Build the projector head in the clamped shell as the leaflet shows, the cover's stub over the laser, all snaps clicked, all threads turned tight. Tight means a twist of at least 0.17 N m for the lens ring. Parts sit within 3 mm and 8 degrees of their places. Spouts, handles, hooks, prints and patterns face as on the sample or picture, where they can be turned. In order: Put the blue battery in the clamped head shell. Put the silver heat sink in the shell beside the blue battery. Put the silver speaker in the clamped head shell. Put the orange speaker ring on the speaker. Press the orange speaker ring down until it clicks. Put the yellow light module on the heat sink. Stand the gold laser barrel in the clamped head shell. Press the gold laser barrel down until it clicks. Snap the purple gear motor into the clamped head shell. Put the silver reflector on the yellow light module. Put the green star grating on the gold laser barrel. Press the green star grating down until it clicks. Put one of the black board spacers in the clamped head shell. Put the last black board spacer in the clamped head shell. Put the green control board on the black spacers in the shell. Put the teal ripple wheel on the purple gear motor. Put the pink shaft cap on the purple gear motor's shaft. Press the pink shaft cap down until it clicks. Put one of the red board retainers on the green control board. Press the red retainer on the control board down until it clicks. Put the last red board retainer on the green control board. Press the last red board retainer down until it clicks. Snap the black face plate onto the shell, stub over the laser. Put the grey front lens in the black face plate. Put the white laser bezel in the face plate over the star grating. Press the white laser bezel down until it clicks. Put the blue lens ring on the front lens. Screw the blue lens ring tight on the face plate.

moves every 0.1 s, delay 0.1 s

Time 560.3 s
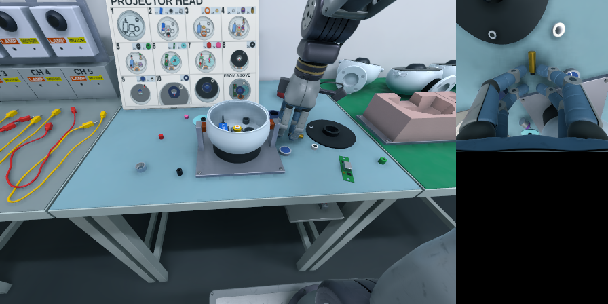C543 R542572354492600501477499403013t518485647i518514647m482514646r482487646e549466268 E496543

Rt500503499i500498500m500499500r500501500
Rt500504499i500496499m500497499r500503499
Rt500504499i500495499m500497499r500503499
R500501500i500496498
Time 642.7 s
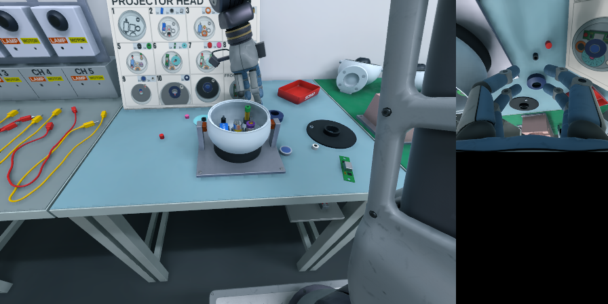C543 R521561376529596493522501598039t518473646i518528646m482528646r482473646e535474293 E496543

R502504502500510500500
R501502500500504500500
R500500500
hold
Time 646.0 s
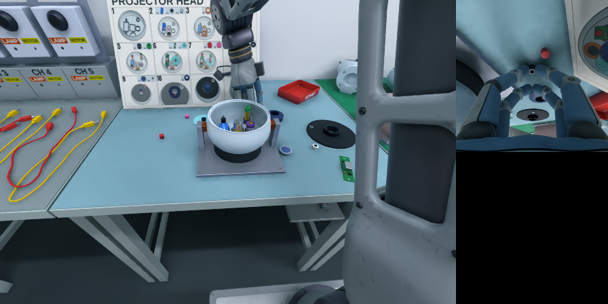C543 R521572377527596489535501594007t518489647i518512647m482507645r482493645e534477300 E496543

R500488500
R500482499
R499479497500502500500
R498480495500509500500
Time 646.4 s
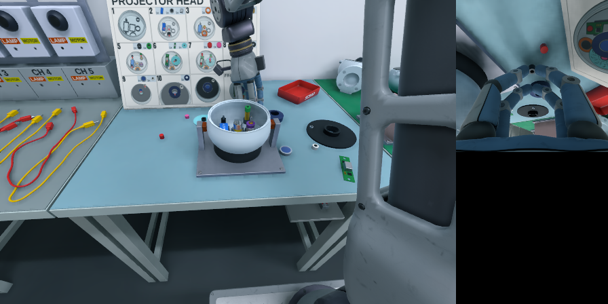C543 R521567377527596489535501594007t518489647i518512647m482507645r482493645e534476298 E496543

R497481494500517500500
R496475491500525500500
R495468488500530500500
R492465481500534500500
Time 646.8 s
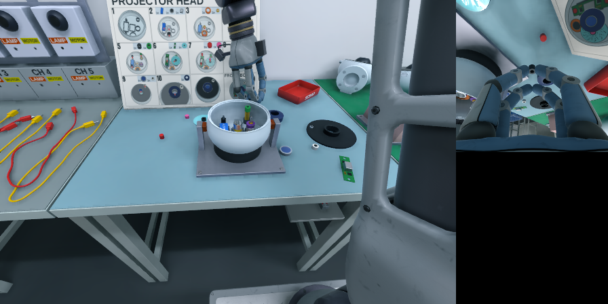C543 R520557374524596483556500583007t518489647i518512647m482507645r482493645e535475296 E496543

R488467475500537500500
R486474471500538500500
R485484468500538500500
R483492463500539500500
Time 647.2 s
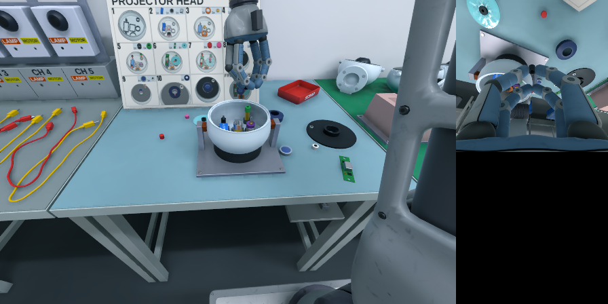C543 R515543364512596474591500542007t518489647i518512647m482507645r482493645e538472290 E496543

R481496459500540500500
R480499457500541500500
R480501457500540500500
R482502464500536500500
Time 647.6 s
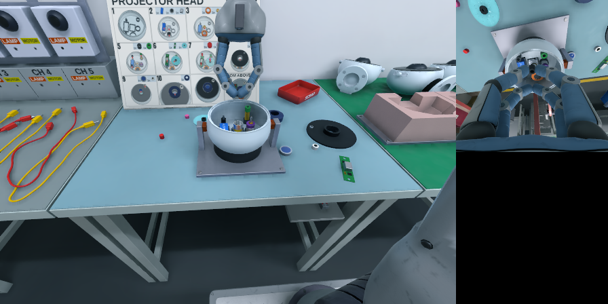C543 R507541346496596472599499484007t518489647i518512647m482507645r482493645e542468275 E496543

R486503474500531501500
R490503481500523501500
R494505486500514500500
R495510489500507500500
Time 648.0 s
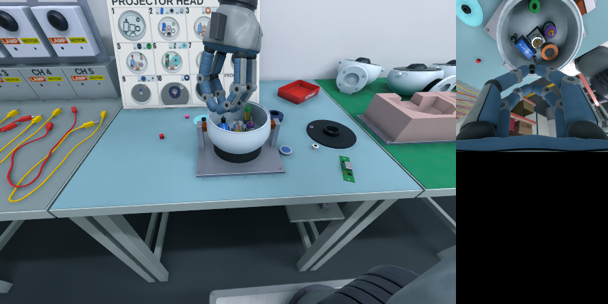C543 R499542333484596478580499439007t518489647i518512647m482507645r482493645e547466259 E496543

R496515490500502500500
R498518494
R499519498
R500513500
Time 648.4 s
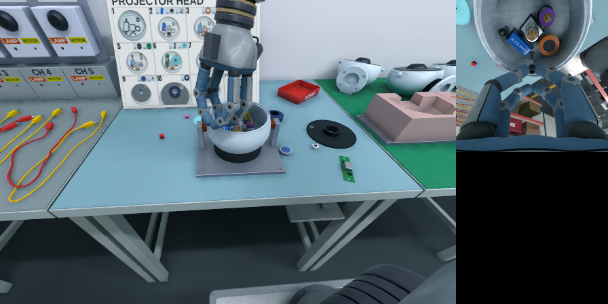C543 R498549329483596478577499437007t518489647i518512647m482507645r482493645e547466259 E496543

R500505500
hold
hold
hold
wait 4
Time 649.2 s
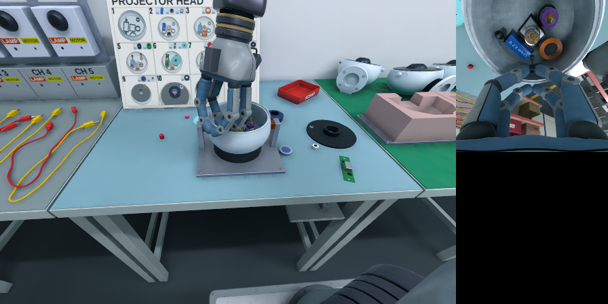C543 R498551329483596478577499437007t518489647i518512647m482507645r482493645e547466259 E496543

R501501500
R501503500
R501504500
R500505500
R500506500
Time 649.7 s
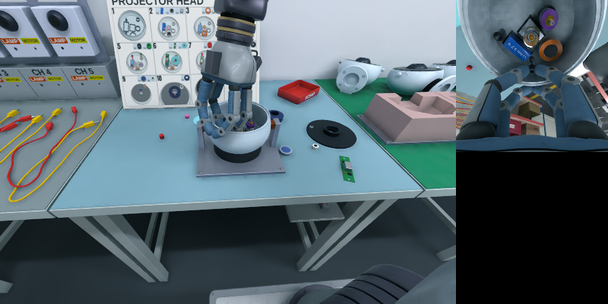C543 R498553329483596478577499437007t518489647i518512647m482507645r482493645e547466259 E496543

R500506500
R500505500
R500503500
hold
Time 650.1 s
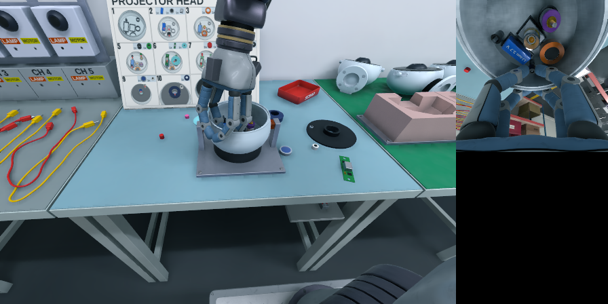C543 R498555329483596478577499437007t518489647i518512647m482507645r482493645e547466260 E496543

hold
Rt500502499i500496498r500501499
Rt500501500i500499500m500499500r500501500
Rt500499500i500501500m500501500r500499500
hold
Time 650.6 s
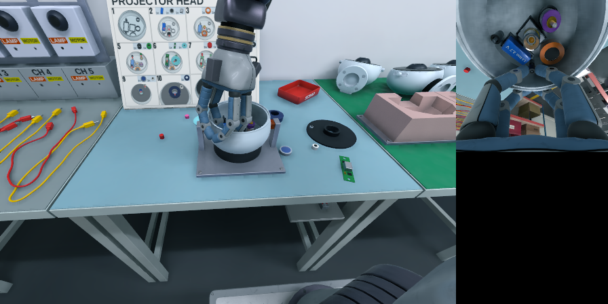C543 R498555329483596478577499437009t518488647i518513647m482507646r482493646e547466260 E496543

Rt500499500i500501500m500502500r500498500
Rt500499500i500501500m500502500
Rt500497500i500503500m500504500r500497500
Rm500503500r500497500
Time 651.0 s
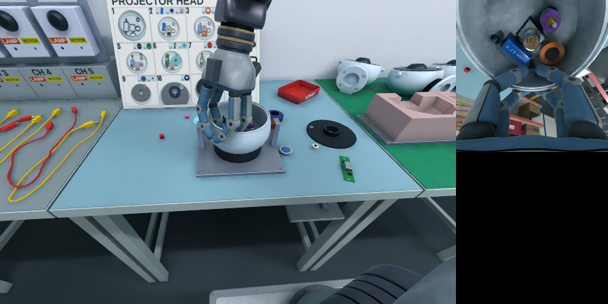C543 R498555329483596478577499437012t518486647i518515647m482510646r482491645e547466260 E496543

R500497500i500501500m500504501r500496501
R500493500m500503501r500496501
R500487500m500503501
R500483500r500498500
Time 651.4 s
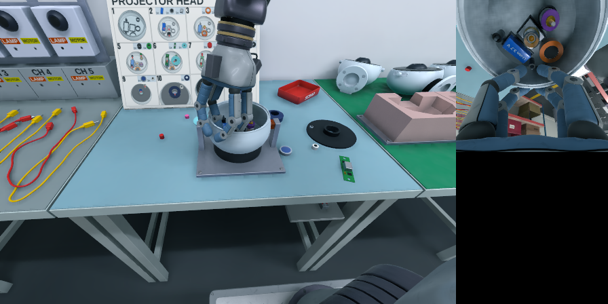C543 R498553329483596478577499437015t518485647i518516647m482513646r482487646e547466259 E496543

R500482500r500498500
R500484500
R500489500i500499499
hold
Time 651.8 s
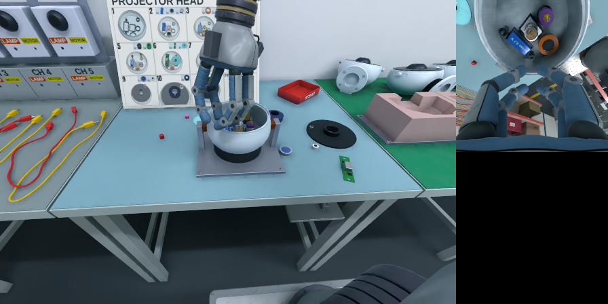C543 R498545329483596478577499437015t518485647i518516647m482514647r482485646e548466258 E496543

R500499501
hold
R500500500
hold
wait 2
